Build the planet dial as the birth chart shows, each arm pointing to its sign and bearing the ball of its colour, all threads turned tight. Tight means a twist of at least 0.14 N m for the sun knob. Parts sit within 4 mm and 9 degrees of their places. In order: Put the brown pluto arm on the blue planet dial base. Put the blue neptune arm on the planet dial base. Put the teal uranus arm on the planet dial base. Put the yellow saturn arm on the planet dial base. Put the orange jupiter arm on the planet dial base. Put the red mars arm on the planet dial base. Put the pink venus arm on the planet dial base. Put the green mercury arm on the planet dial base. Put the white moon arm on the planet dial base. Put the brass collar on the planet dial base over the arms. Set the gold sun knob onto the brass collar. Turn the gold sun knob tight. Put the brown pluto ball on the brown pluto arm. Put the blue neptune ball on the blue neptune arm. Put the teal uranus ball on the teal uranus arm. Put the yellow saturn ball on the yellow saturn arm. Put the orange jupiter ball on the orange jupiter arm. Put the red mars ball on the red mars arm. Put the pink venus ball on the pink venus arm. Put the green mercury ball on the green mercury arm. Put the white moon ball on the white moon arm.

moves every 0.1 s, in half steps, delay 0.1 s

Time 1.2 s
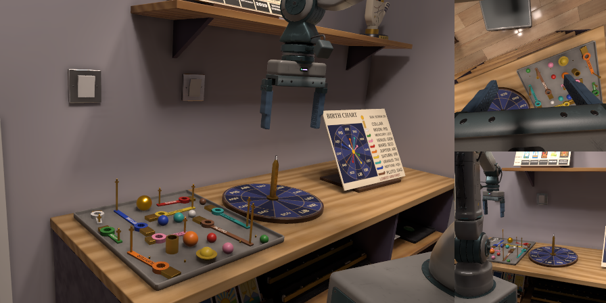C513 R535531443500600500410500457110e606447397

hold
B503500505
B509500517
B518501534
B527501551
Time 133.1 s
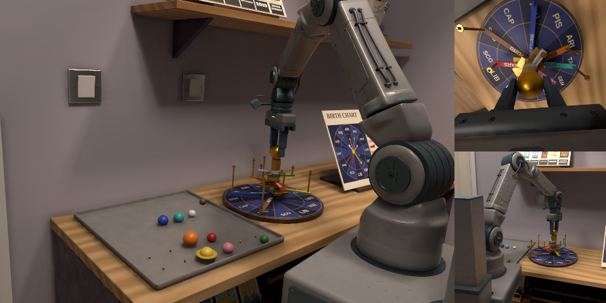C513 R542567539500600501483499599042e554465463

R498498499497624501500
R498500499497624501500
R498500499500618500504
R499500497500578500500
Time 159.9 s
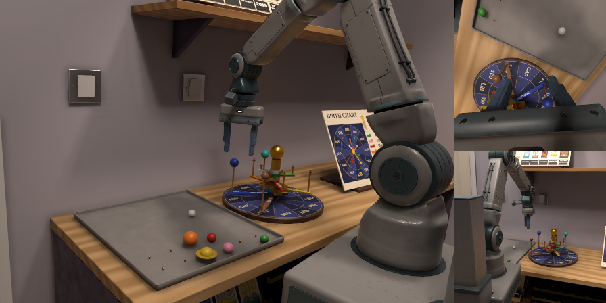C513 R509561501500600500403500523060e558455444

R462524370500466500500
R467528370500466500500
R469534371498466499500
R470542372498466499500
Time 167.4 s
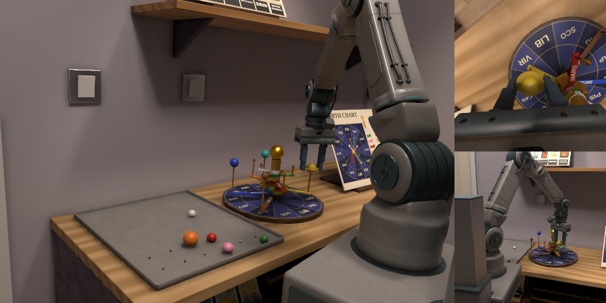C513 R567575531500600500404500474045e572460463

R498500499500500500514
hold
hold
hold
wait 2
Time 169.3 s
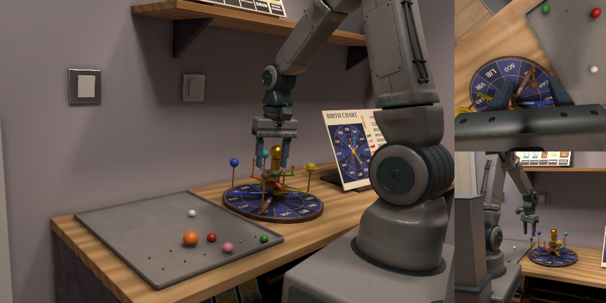C513 R528567495500600500404500474059e567451439

R400518408500500500500
R400524408
R399530410
R401538411
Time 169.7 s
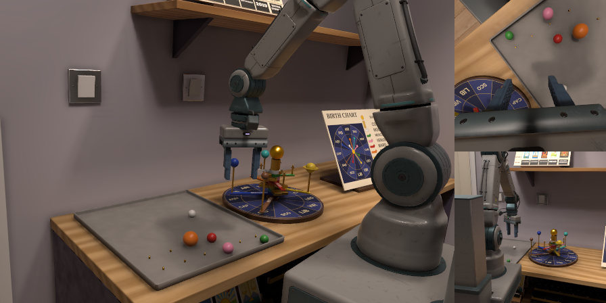C513 R507572475500600500403500474059e558453436

R404546413
R409560420
R422572430
R446576452
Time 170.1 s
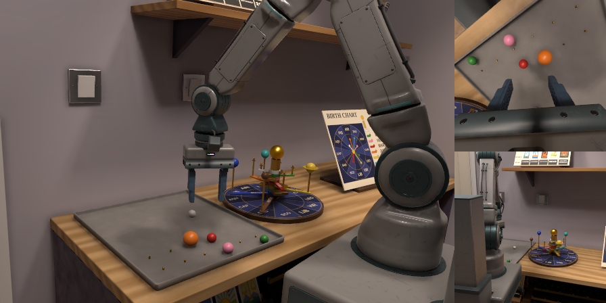C513 R489584458500600500404500474059e543459435

R473566474
R490538492
R498514499
hold
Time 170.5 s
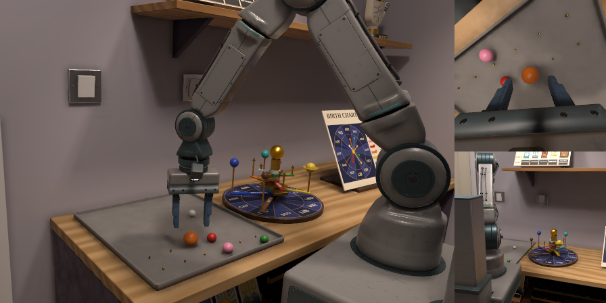C513 R485593455500600500404500474059e535464436

hold
hold
R500498500
R501498503
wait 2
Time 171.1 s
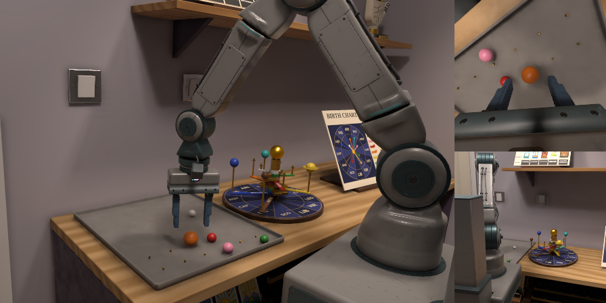C513 R486593455500600500404500474059e535463436

hold
R499522497500500500492
R499544497e472524517
R501552498
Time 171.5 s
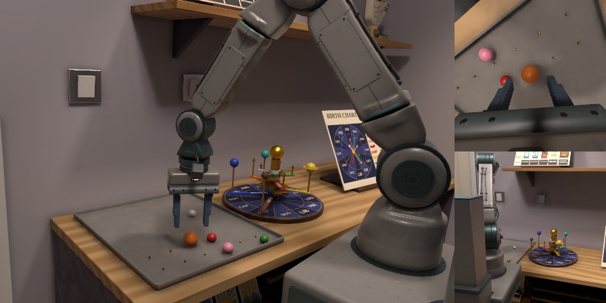C513 R486596455500600500404500474051e533466437

R501542503
R502524501500500500500
hold
hold
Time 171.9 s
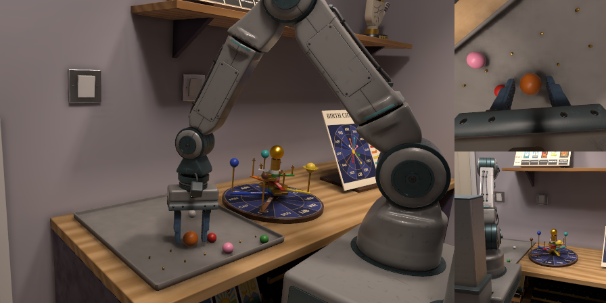C513 R486603455500600500403500474051e529469439

hold
R498500499500500500460
R498500499500500500460
R500500500500500500461
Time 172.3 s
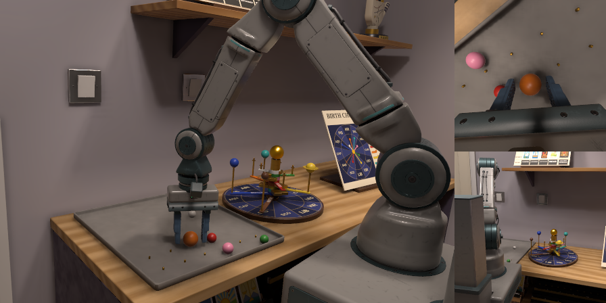C513 R485603455500600500403500474034e529469439

hold
hold
hold
R501470503
R504438509
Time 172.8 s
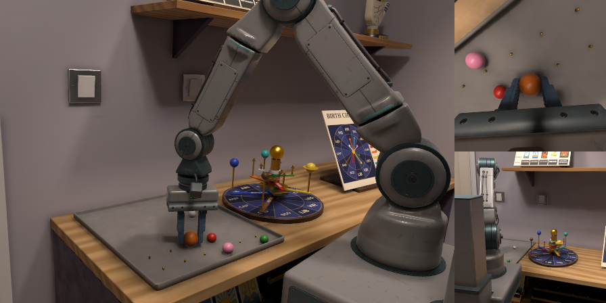C513 R485602455500600500403500474034e530468439

R515408531
R525398555
R533402580
R540416597
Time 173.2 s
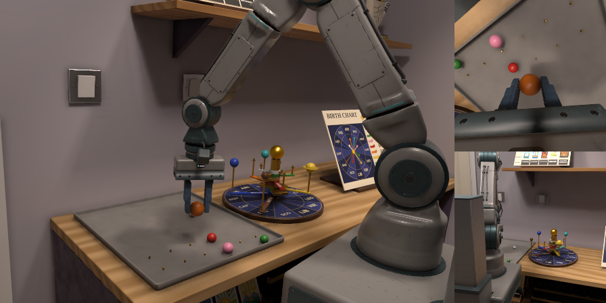C513 R490582465500600500403500474034e545459438

R545434609
R546446615
R548458620
R549464623
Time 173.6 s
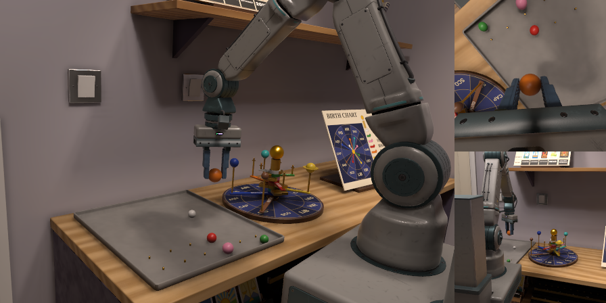C513 R499570489500600500403500474034e553457444

R550472624
R549476623
R550480624
R549484626
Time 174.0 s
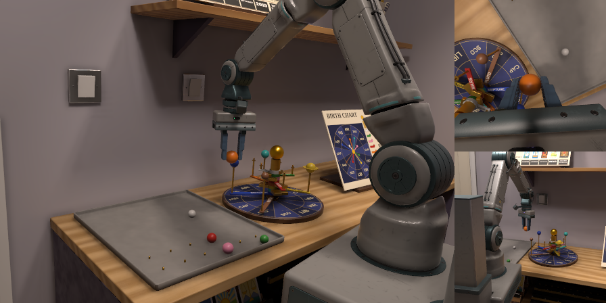C513 R508565511500600500403500474034e554459451

R551488627
R551494627
R549498626
R548502620
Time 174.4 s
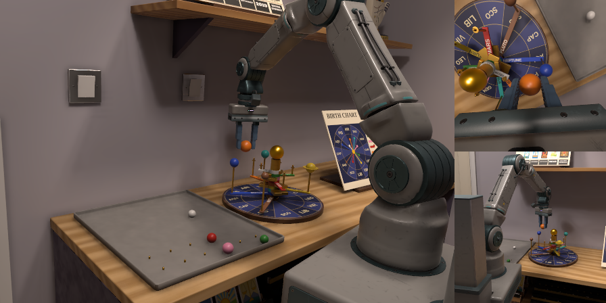C513 R519563541500600500403500474034e555468469

R539510599
R529514571
R514510537
hold
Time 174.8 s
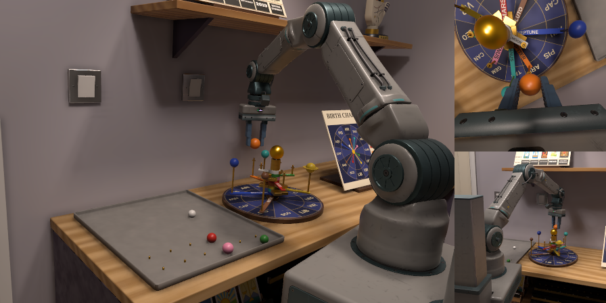C513 R526565557500600500403500474034e556477479

hold
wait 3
R501500498
hold
hold
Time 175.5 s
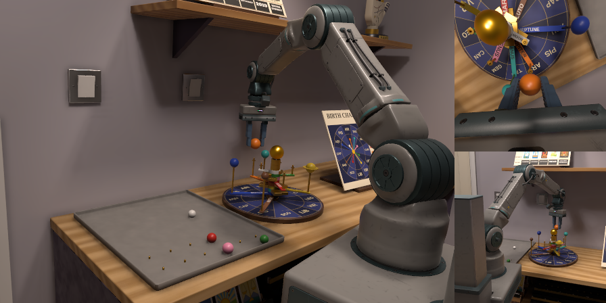C513 R525565557500600500403500474034e556476479

hold
R502520501
R502538501
R500540500
R498530499
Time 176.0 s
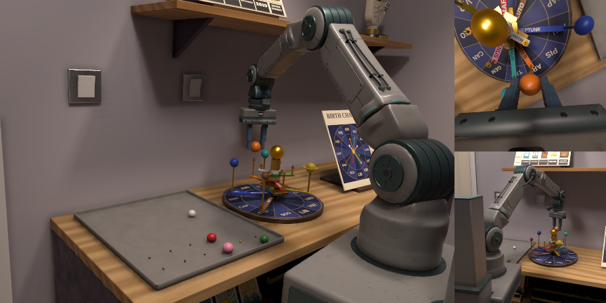C513 R526570557500600500403500474034e556478481

R499522497
R500520500
R500512500
hold
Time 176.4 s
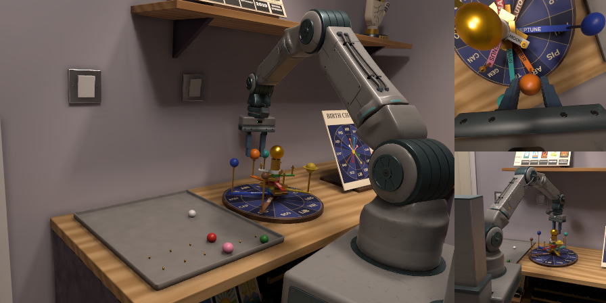C513 R526575557500600500403500474034e555479482

hold
R500500500500500500515
hold
hold
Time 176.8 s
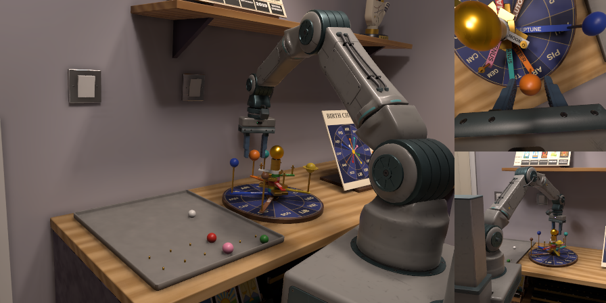C513 R526575557500600500403500474049e555479482

hold
hold
hold
hold
R501474494
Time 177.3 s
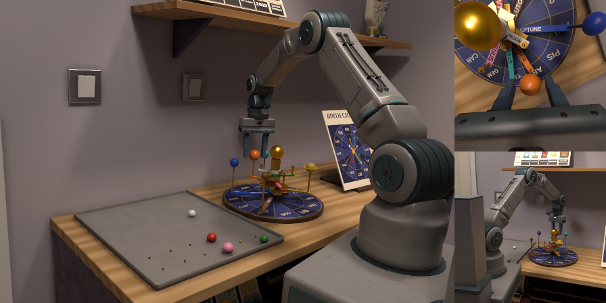C513 R526575557500600500403500474049e555479482

R501448482
R504430447
R506432414
R505440391
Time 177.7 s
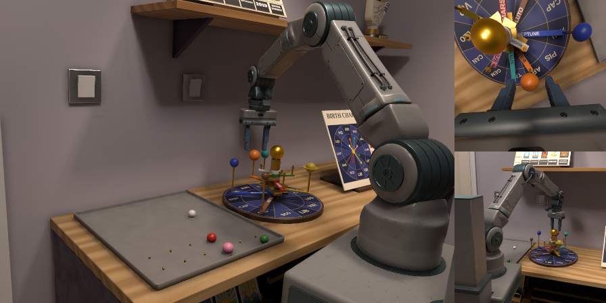C513 R526565550500600500403500474049e558469472

R502454380
R496470375
R491478372
R485488370
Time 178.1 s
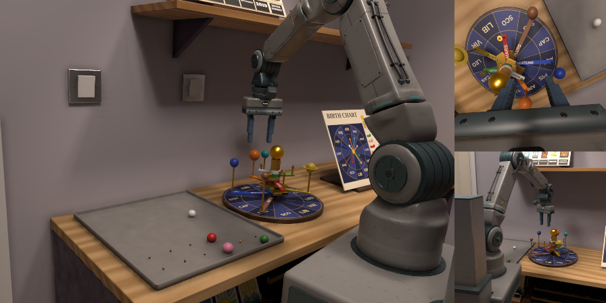C513 R526556525500600501403500474049e563456452

R479494372
R473504375
R466510376
R458522381
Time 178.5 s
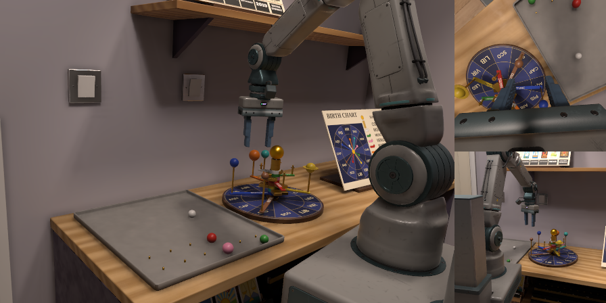C513 R522555499500600501403500474049e568450437

R451532386
R443546396
R439558404
R439574420
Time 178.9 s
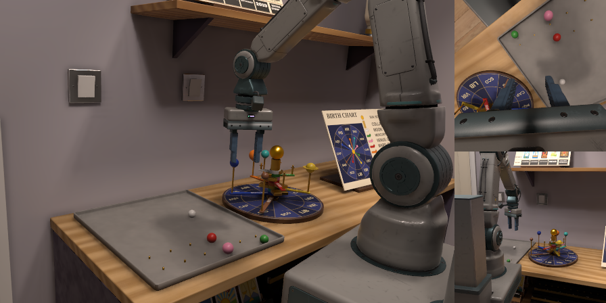C513 R511562476500600501403500474049e565450433

R439590437
R447604455
R459608471
R476594485
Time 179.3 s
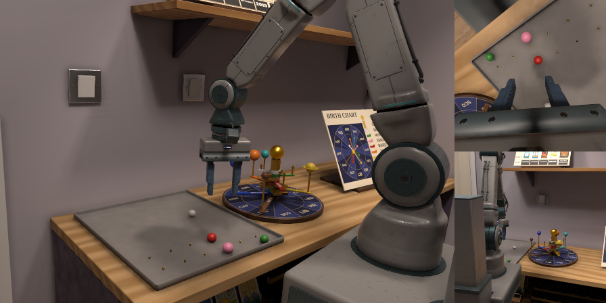C513 R500582463501600500403501474049e549457439

R489570494
R496538498
hold
hold
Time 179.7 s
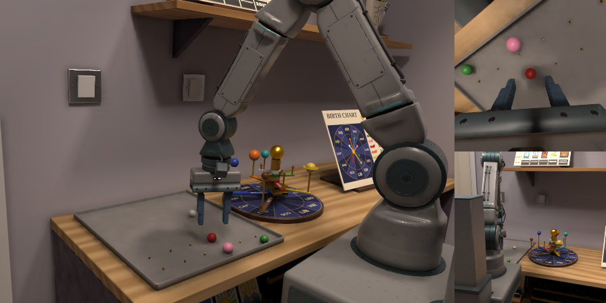C513 R498594462500600500403500474049e541461442

hold
hold
R500524500500500500490
R500546500e471526523
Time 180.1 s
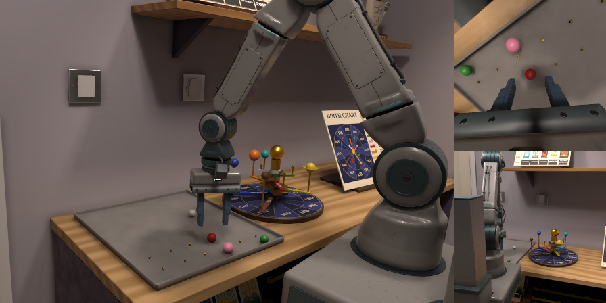C513 R497594462500600500403500474049e541462442

R499554502
R499542502
R502524501
hold
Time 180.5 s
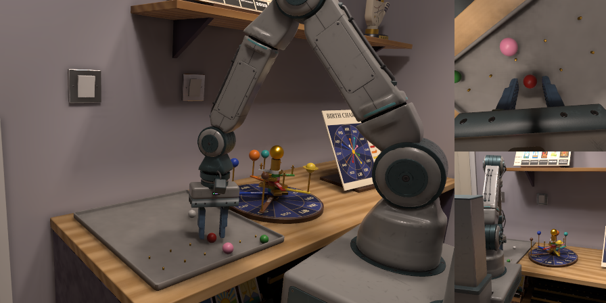C513 R497604462500600500403500474039e535467446

hold
hold
R500500500500500500461
hold
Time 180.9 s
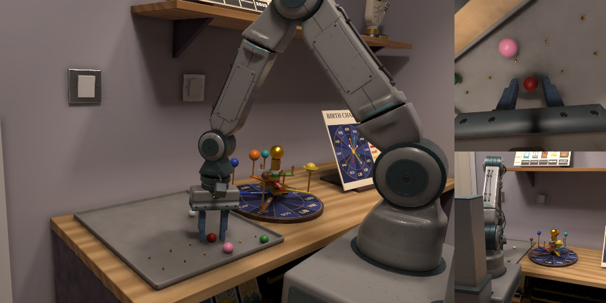C513 R498605462500600500403500474036e535467446

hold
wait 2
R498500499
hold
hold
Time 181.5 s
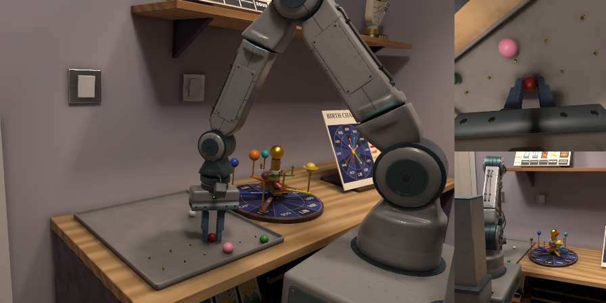C513 R497605462500600500403500474022e535467446

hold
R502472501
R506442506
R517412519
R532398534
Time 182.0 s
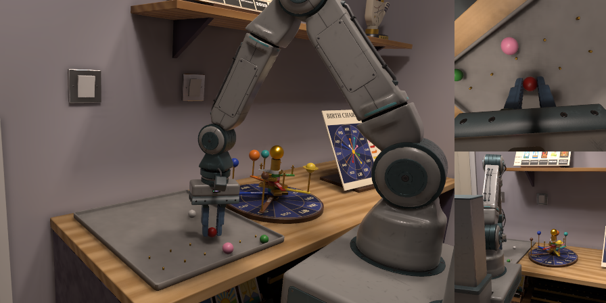C513 R498597463500600500403500474023e543461443

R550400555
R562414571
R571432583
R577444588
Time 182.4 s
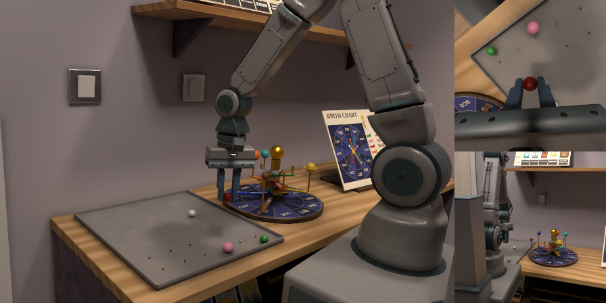C513 R508578475500600500404500474023e560453440

R581456593
R582466596
R582476596
R582484596500500500500
